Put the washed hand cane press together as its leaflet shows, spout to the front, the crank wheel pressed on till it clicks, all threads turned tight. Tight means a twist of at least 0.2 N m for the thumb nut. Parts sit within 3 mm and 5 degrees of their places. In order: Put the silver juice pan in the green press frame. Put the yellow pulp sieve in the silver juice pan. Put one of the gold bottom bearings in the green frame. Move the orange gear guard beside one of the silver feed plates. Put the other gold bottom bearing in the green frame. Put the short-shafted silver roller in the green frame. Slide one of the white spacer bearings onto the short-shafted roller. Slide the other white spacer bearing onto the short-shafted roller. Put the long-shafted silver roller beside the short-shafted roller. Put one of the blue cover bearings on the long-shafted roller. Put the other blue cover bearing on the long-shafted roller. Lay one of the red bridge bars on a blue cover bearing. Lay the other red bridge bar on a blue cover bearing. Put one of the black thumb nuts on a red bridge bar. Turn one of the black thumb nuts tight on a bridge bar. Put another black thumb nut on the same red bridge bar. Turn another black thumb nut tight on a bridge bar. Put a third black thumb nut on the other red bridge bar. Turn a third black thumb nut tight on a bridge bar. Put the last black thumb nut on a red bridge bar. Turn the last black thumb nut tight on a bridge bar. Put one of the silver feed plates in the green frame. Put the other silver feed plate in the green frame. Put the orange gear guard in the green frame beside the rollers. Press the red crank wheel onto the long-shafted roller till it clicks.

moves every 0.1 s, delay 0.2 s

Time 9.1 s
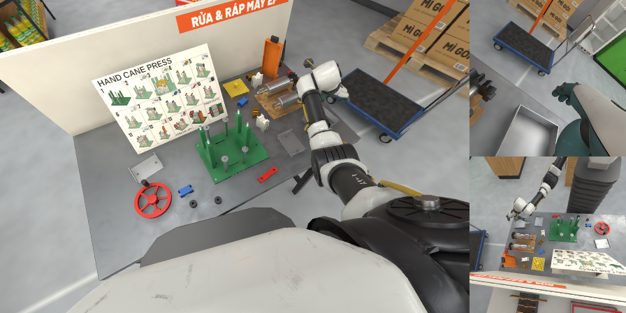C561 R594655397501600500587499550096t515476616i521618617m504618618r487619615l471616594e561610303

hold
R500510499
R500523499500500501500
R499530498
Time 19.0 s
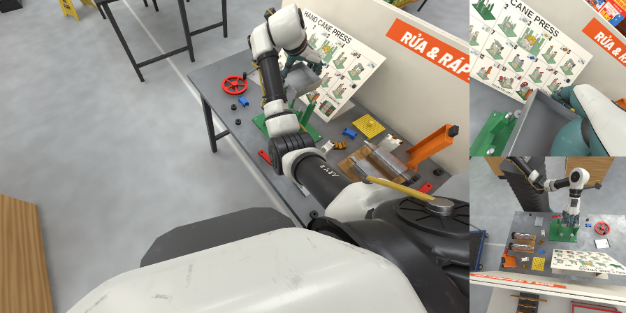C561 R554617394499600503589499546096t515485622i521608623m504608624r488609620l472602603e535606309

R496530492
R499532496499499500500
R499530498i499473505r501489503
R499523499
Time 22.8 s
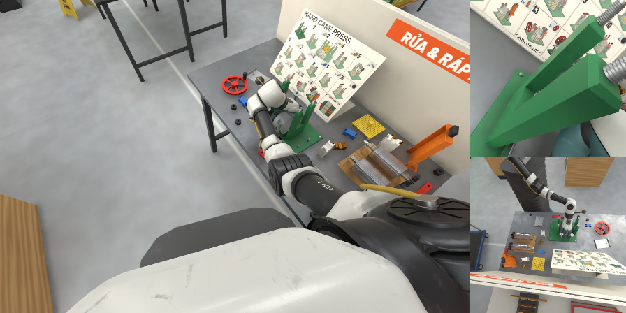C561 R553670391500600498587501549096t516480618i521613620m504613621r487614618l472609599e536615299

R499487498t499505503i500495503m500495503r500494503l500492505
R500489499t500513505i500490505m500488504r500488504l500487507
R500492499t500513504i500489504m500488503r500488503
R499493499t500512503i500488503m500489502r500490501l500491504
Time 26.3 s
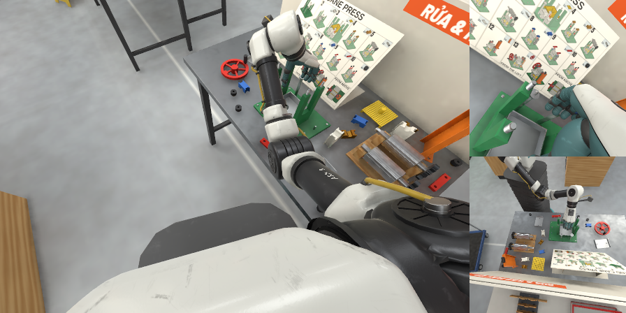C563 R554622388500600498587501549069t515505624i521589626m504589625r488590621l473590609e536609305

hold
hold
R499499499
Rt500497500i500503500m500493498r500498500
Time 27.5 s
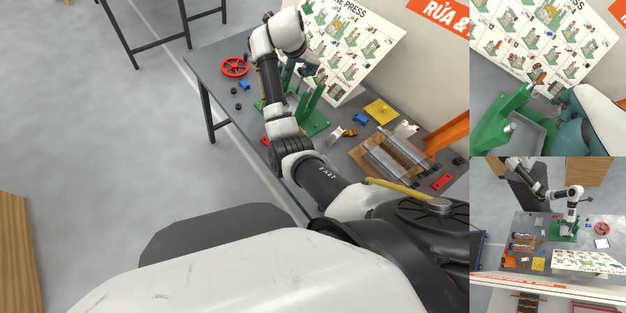C563 R554621388500600498587501549071t515488623i516605624m506543579r490540569l479538565e536608305

R503483499t500517501i500489501
R508469498i500487501l500500498
R520462497t499513500i499487500
R533461496t499515500i499487500
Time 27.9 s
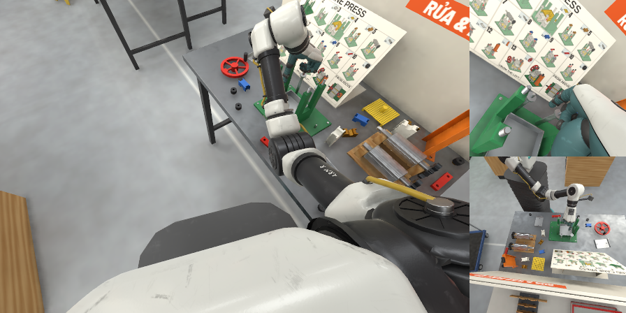C563 R555616388500600498587501549054t515501624i516597625m506544575r490540566l478539560e536607306

R546467496501500500500t500515500i500487500
R554476495501499499500t500506500i500487500
R559484495501499499500t500503500i500495500
R560491495501499499500t500501500i500495500
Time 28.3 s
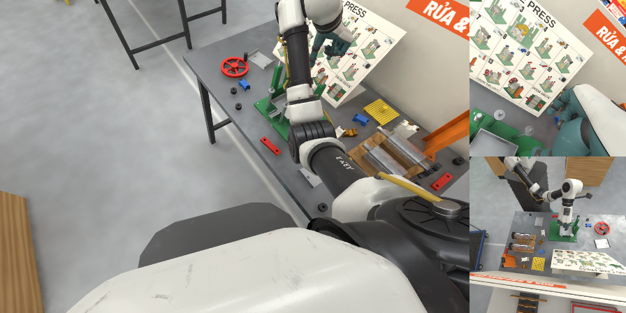C563 R572602387500600499587501549030t515517624i515581625m506544575r490540566l478539560e547602311

R560498494i500497500
R559502494501500499500t500499500i500499500
R558507495502500499500t501510498i501489498m500500498r500500499l501500499
R559512495502499499500t500501500i500499500m500500499r501500500l501500500
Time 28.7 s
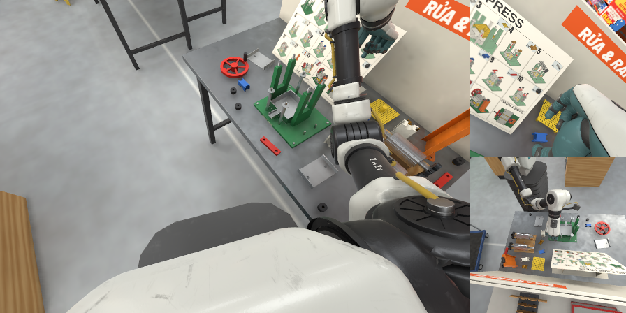C563 R598600385501600499586499551026t515518624i515574625m506543574r490540566l478539560e570599309

R558516495t501511498i501490498m500500499r500500499l500500499
R555520495501500499500t499497501i499504501m500500501r500500501l500500501
R552527495501500498500t500498501
R548533495502499498500
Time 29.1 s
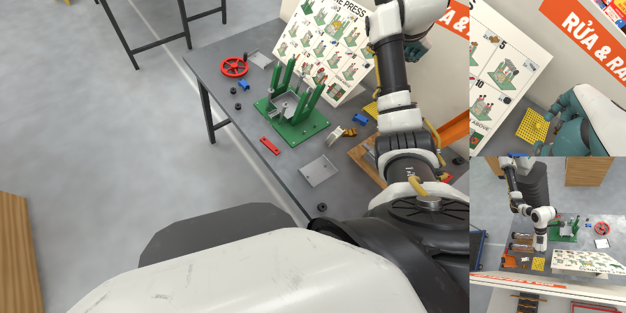C563 R624606384502600501586498551016t515525623i516568624m506543573r490540565l479539559e591594299

R543540496
R535544497t500499500i500501500
R520543497
R508536498
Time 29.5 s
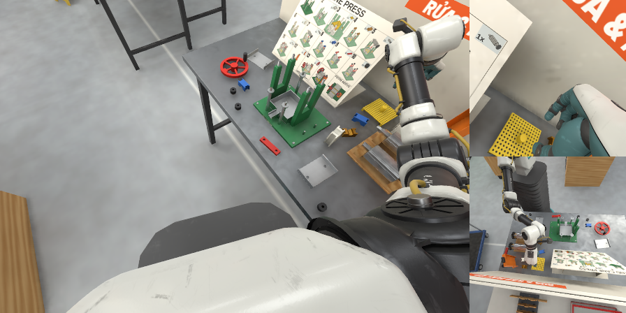C563 R644622383503600502585496552022t515521625i515573625m506543574r490540566l479539560e600591292

R502519499
R499505499
hold
hold
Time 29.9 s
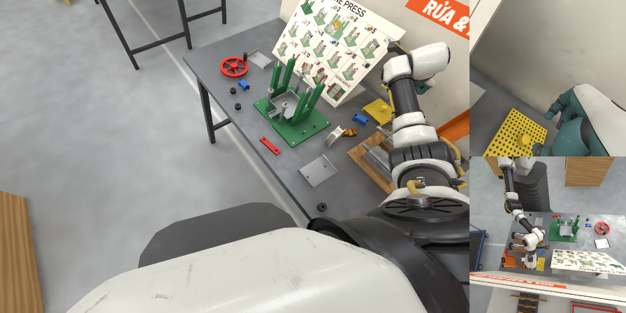C563 R649635383504600502585496552023t515520624i515573625m506543574r490540566l479539560e597594292

R499509498
R499520498501500499500
R498527498
R498528498
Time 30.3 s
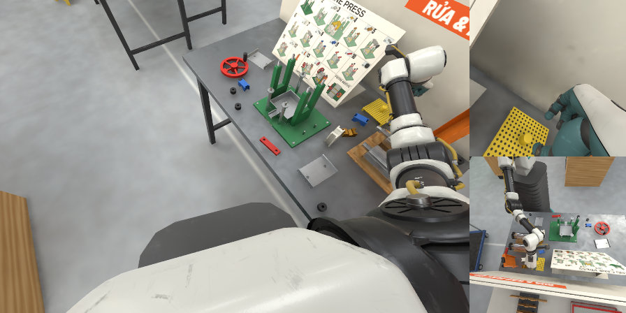C563 R649638383504600502585495552023t515520624i515573625m506543574r490540566l479539560e597595292

R499525498
R499519499
R499510499
R498502498
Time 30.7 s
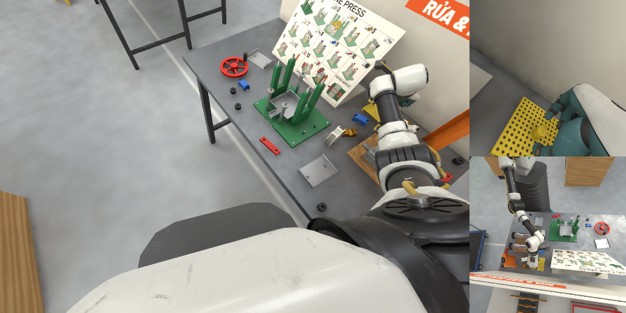C563 R649650382504600503585495552023t515520624i515573625m506543574r490540566l479539560e592599293

hold
hold
hold
hold
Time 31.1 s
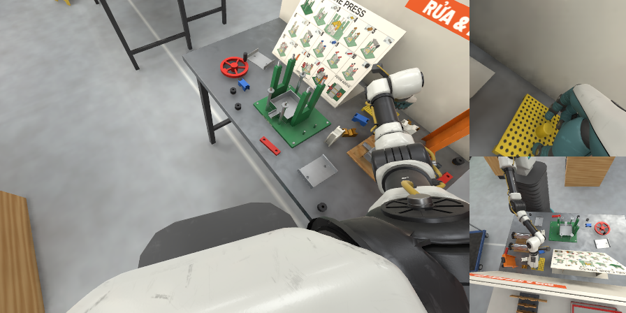C563 R649652382505600503585495552023t515520624i515573625m506543574r490540566l479539560e591599294

Rt500512500i500488500
hold
Rt500512500i501487500
Rt500503499i500496499l500500499
Rt500508497i501492497m500500498r500500498l500500498
Rt501514495i502486495m500500497r500500497l501500497
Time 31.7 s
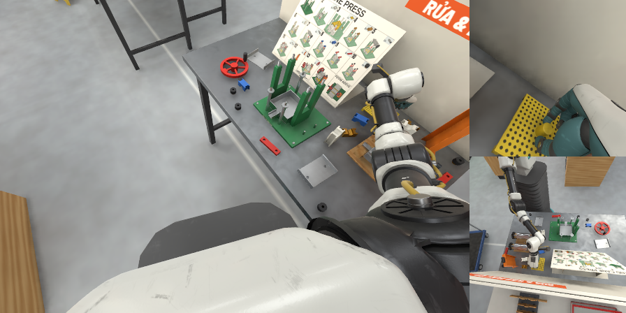C563 R649652382505600503585495552007t515531625i515562626m506543574r490540566l479539560e591599294

Rt502517495i503485495
Rm500500497r500500497l501501497
R499494499m500500497r500500497
R499487499i502485495m500500497l501500498
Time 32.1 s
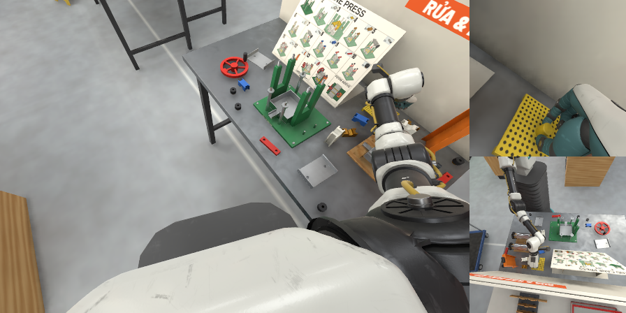C563 R649652382505600503585495552004t515532624i516560625m506544572r490540564l479539558e591599294

R499480498m500500497r500500497l500500498
R499477498t501510497i500490497m500500497l500500498
R499480498t501505498i500494498m500500497r500501497l500500498
Rm500500497l500501498
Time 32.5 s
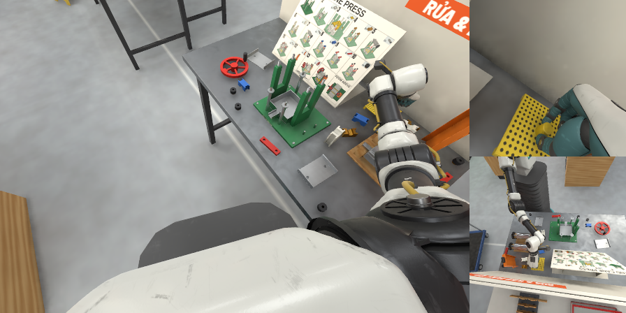C563 R649648382505600503585494552004t515533624i517561625m506544568r490540561l479540555e593599293

Rr500501498
R499498499m500501498r500501499
hold
R499487499
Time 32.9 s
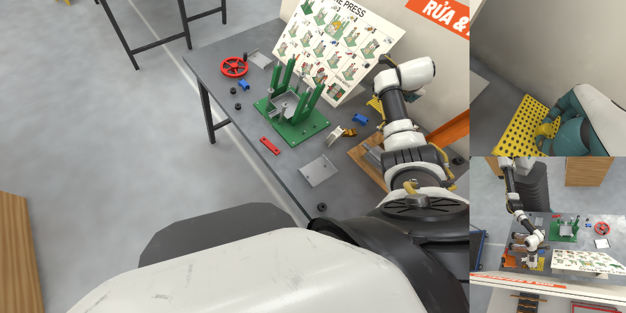C563 R649644382505600503585494552005t515532624i516561625m506544565r490541558l478541552e595597292

R499469499t501507499r499501499l500501499
R499452499t501508498
R497443499t502509498i501493498r500501499
R495438499500499500500t501510497i501492497r500501499
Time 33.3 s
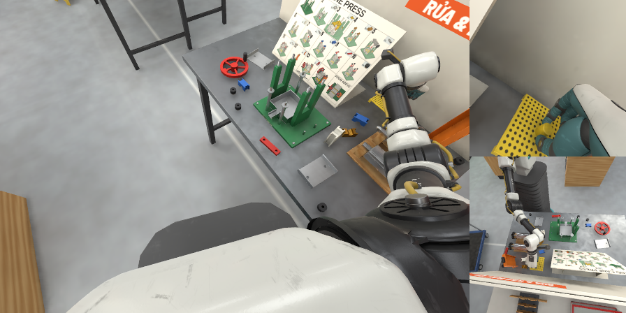C563 R649638383505600503585494552006t515532624i516561625m506545564r490541557l478541552e597596291

R493436500t501511497i501490497m500500499
R491434502500499500500t501512496i502488496
R488435503500499500500t501514496i502487496
R485437503500498500500t501515495i502486495
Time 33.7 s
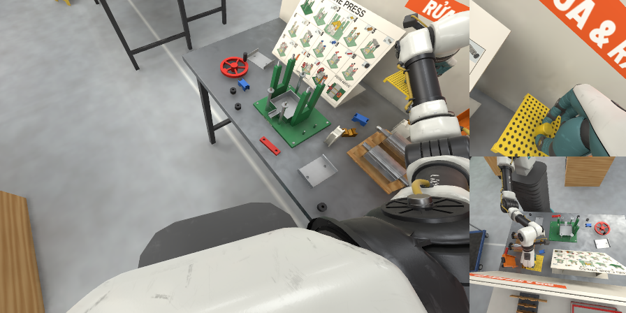C563 R647613383505600504585494553005t516532624i516561625m506545563r490543556l478542551e602588292

R481438504500497499500i502485495
R476440506500497499500
R471444508501497500500t502515495
R464451511501496499500
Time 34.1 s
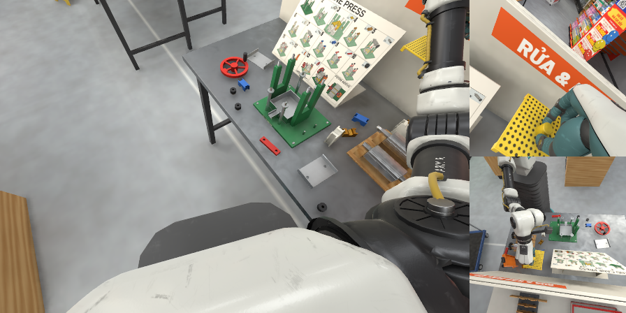C563 R641585385505600504583493555005t516533624i516561625m506545563r490543556l478542551e598580302

R457461513501495499500
R453476514501494499500
R452494513501494499500
R453512513501494499500
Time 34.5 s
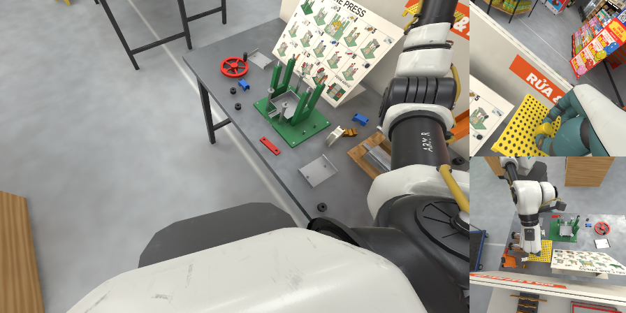C563 R626565390506600506580492560004t516533624i516560625m506545563r490543556l478542551e584572317

R456528513501495499500
R460542512501495499500
R467550509501496499500
R474555507501497500500
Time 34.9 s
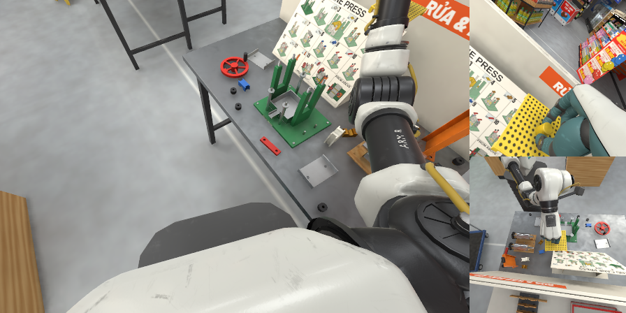C563 R606569396507599508574490566004t516533624i516560625m506545563r490543556l478542551e572579320

R482556504501498500500
R488553502
R493546500500499501500
R497531499
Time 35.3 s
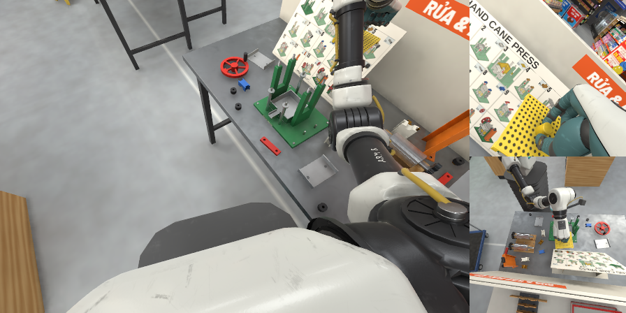C563 R594594400508599509571488570004t516533624i516560625m506545563r490543556l478542551e568595313

R499513499
hold
hold
hold
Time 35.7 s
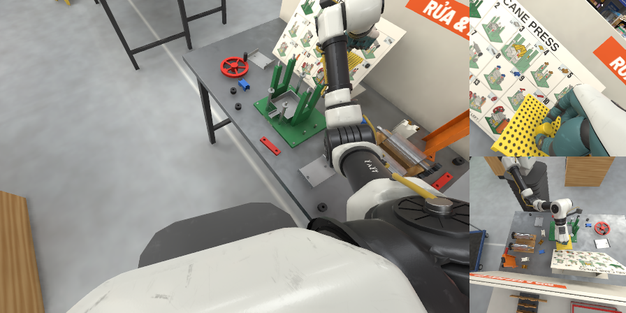C563 R593608401507599509570489570005t516533624i516560625m506545563r490543556l478542551e567601308

Rt501515495i503484494 B502508493
B506522480
B511536466
R491494498501500499500 B515545457
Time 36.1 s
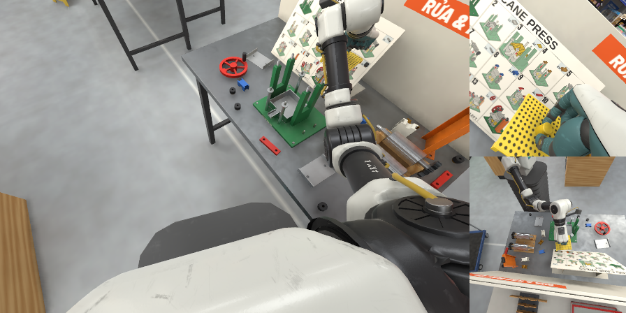C563 R592609401506599509570489570004t516533624i516560625m506545563r490543556l478542551e566601308

B517550452
B517550452
B515546456
B511535467
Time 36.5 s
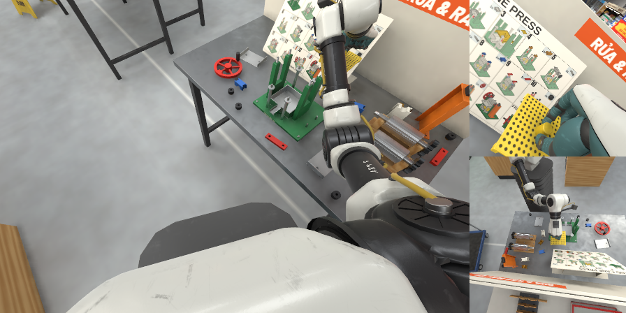C563 R592607401507599510570488570005t516533624i516560625m506545563r490543556l478542551e569602310

B507522479
R504499498500500500500
hold
hold
